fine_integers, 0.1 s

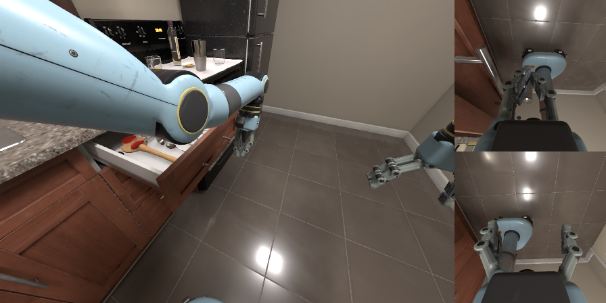R 514 -241 86, -1 0 -100, 0 -100 0, 104. L 546 171 25, -30 0 -95, 1 -100 0, 0. Camera 150 37 384, 69 33 -64, 43 -90 0
51448,-24127,8586,31373,-3,-139,10400,54589,17062,2488,-31025,-102,4724,0

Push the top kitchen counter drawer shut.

51439,-24104,8595,31373,-1,-137,10400,54128,17006,2138,-31032,-41,4910,0
